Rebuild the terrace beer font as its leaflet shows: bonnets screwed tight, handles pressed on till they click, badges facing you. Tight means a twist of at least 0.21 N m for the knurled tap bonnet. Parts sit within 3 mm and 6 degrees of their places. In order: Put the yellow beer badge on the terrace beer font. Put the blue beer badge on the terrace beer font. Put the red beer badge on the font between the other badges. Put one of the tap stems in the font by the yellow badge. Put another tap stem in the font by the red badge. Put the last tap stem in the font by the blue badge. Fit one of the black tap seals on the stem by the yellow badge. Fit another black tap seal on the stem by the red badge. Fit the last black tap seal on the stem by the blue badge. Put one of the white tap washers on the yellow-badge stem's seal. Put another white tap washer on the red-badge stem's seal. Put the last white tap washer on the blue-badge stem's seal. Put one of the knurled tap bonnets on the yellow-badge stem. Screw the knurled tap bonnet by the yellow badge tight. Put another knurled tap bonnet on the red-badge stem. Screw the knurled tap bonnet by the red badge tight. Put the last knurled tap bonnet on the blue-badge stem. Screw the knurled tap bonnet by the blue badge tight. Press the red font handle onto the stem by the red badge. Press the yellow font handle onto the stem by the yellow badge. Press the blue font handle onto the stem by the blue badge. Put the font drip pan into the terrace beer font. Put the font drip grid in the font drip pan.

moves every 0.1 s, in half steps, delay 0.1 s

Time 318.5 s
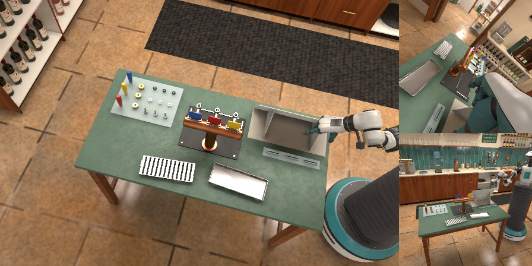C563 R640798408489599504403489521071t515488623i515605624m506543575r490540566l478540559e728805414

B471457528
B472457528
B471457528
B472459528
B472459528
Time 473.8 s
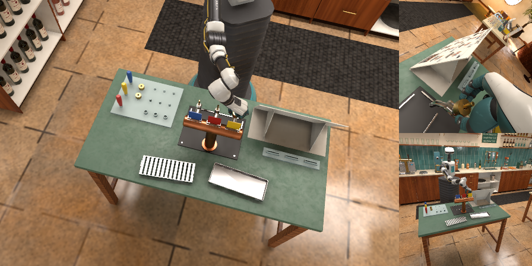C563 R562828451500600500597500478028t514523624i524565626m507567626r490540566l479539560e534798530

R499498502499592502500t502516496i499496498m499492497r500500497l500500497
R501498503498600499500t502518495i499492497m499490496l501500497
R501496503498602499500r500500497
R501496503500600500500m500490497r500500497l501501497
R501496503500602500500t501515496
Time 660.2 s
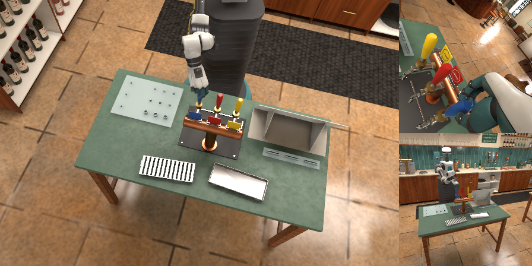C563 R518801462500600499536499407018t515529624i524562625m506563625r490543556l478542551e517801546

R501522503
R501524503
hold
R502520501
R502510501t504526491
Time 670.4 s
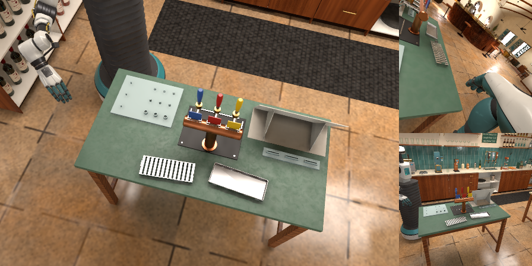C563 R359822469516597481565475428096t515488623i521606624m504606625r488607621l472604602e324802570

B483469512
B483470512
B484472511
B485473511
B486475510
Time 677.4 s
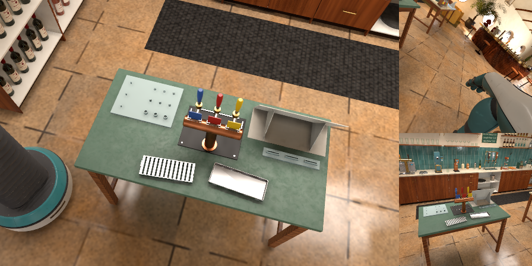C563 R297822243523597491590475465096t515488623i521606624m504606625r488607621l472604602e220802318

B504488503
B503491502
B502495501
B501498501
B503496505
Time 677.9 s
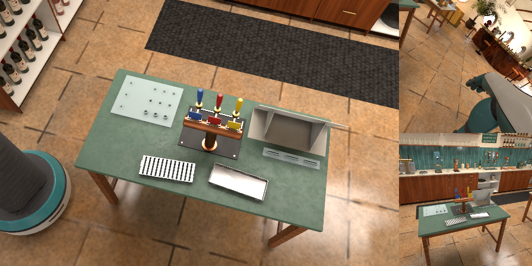C563 R298822239523597491591475466096t515488623i521606624m504606625r488607621l472604602e220802313

R499494504 B506492512
B510487519
B514482526
B518477533
B522474539
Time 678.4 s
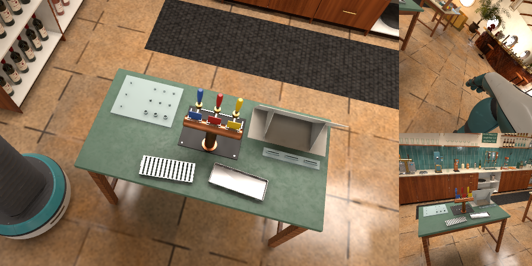C563 R312821235524597493593475473096t515488623i521606624m504606625r488607621l472604602e230802303

B525470545
R505498504 B528466551
B531462558
B534460562
B537456566
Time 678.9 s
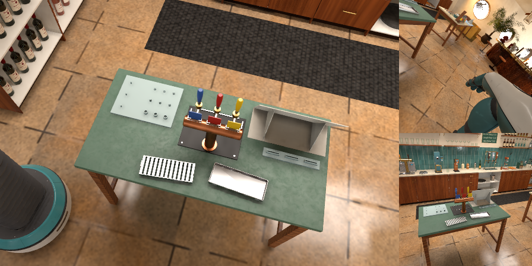C563 R347821230525597497596475489096t515488623i521606624m504606625r488607621l472604602e250802285

B540454570
B542451574
B545449578
B546448580
B548446584
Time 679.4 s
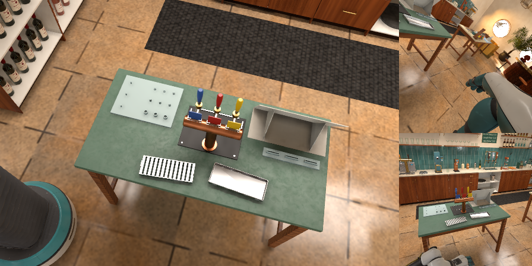C563 R408821236524597505595475518096t515488623i521606624m504606625r488607621l472604602e303802258

B548445586
B550444587
B549445585
B550444587
B549445586
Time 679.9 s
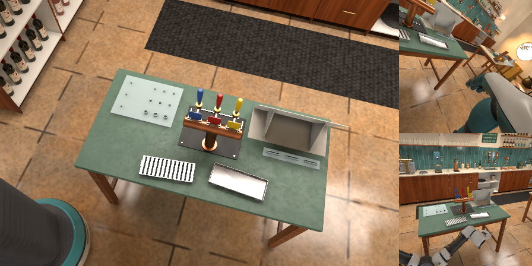C563 R467822261521597512585475547096t515488623i521606624m504606625r488607621l472604602e361802250

B548445585
B547446583
B546447581
B544450577
B543451576
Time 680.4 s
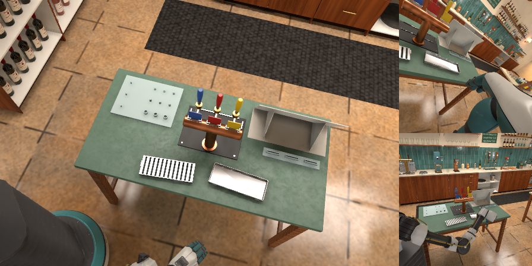C563 R514822302517597518566475571096t515488623i521606624m504606625r488607621l472604602e416802259

B540454571
B538455568
B534459561
B531463556
B528466551
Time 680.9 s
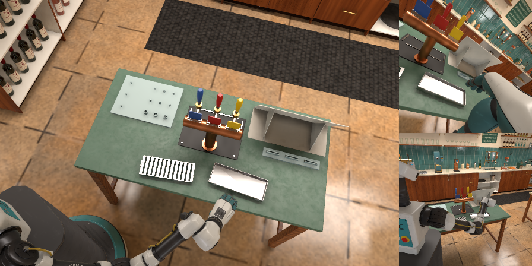C563 R541822343512597521547476585096t515488623i521606624m504606625r488607621l472604602e456802277

B525470545
B521474539
B518478532
B514482526
B511487520
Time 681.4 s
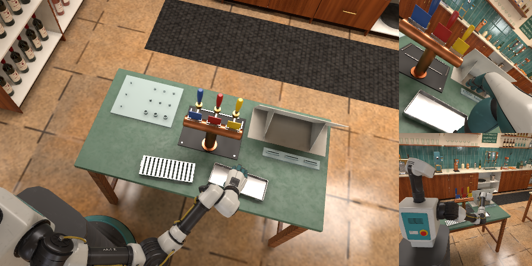C563 R551822369509597523535476590096t515488623i521606624m504606625r488607621l472604602e476802292

B506492513
B503496506
hold
hold
hold
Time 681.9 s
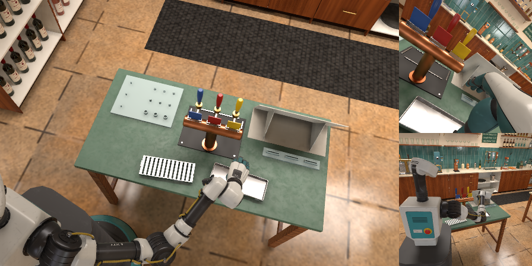C563 R552821374509597523533475591096t515488623i521606624m504606625r488607621l472604602e479802295

hold
hold
R498502499
R496512499e501514498
R494526498e503532499
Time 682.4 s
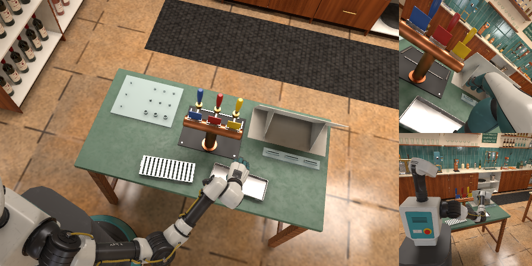C563 R553823374509597523533475591096t515488623i521606624m504606625r488607621l472604602e479803295

R494542498e503546499
R498550499e503548499
R498546499e503544499
R496540499e503542499
R496534499e505540498
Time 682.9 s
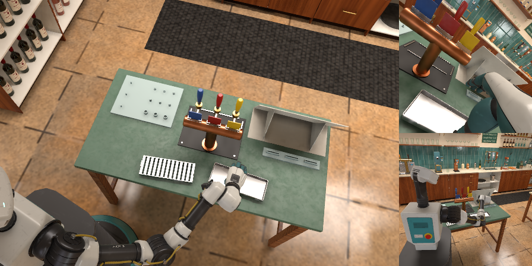C563 R553836374508597523533476591096t515488623i521606624m504606625r488607621l472604602e479815294

R496536499e504542499
R496540499e504544499
R498538499e505542498
R498534499500500500500e505540498
R496536499e505542498
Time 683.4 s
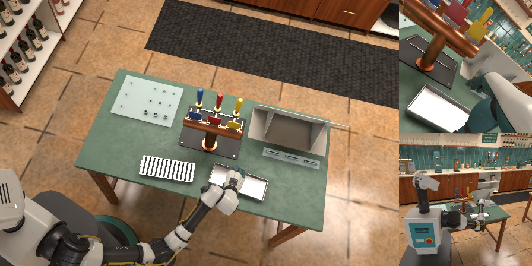C563 R553848374508597523533476591096t515488623i521606624m504606625r488607621l472604602e480827294

R496536499e506542496
R496536499e506542496
R496532501e508540496
R496526499e508538494
R498510499e508526494
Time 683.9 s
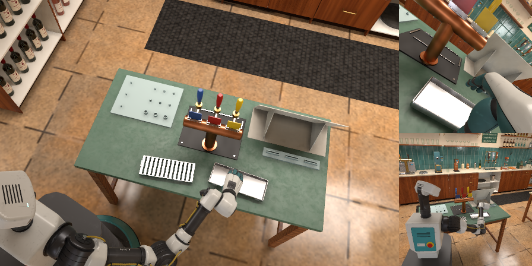C563 R552858374508597523533476591096t515488623i521606624m504606625r488607621l472604602e482838292

R498498499
hold
hold
hold
hold
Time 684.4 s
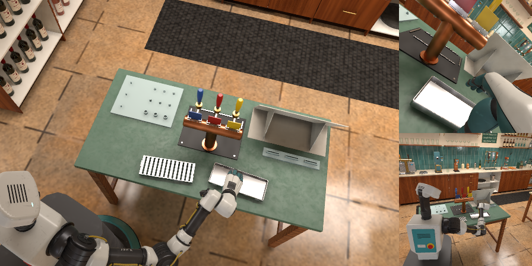C563 R552857374508597523533476591096t515488623i521606624m504606625r488607621l472604602e482839292

R512506496505500498500t500510501i500490501m500489500r500489500l500492504
R530516491511502498500t500511501i500489501m500488500r500488500l500491505
R553534487520502496500t500515501i500486500m500488500r500488500
R567548485525502494500t500512500i500489500m500488500r500488500l501493503
R560560485526504492500t500513500i500488500m500488500r500488500l501492503
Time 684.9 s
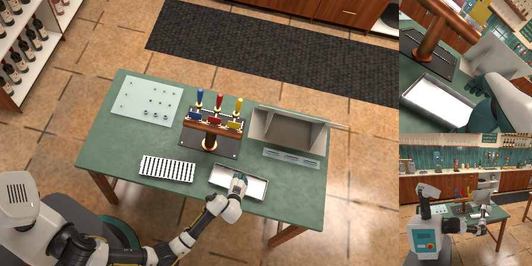C563 R563864372511593535533464587073t515503624i521590625m504592625r488592622l472595607e484837292

R544564490522506491500t500513500i500487500m500488500r500488500l501491502
R522552493513504494500t500512500i500488500m500488500r500488500l500489501
R503530497t500511500i500488500m500488500r500488500l500489500
R496512501501500498500t500509500i500488500m500488500r500488500l500490500
R496502501t500509500i500495500m500489500r500489500l500489500
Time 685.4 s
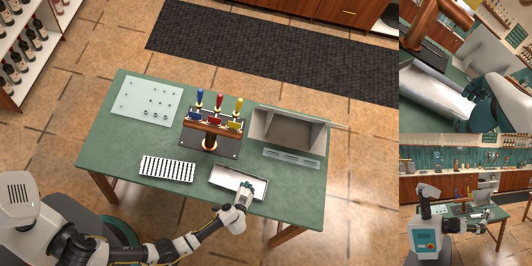C563 R570876371515588544534453582037t515520624i521571625m504573625r488573622l473578609e484837295

R496498499t500508500i500495500m500495500r500495500l500490500
Rt500503500i500497500m500496500r500496500l500496500
Ri500499500m500499500l500497500
Rt501507498i500496499m500496499
Rt500505499m500499500
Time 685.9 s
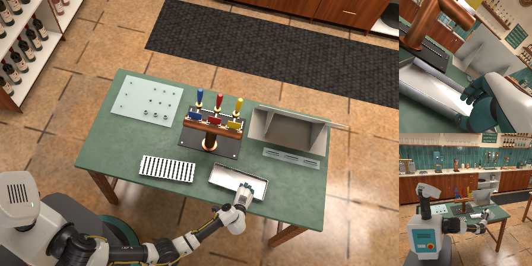C563 R570876371516588544533453582024t515527624i521566625m504565625r488566622l473569610e484837295

R497496501t501512497i500493498m500497499
R497500501t500497501i500502501m500501501
R497504501i500502501m500501500
R496506499
R496506499i500501500m500501500
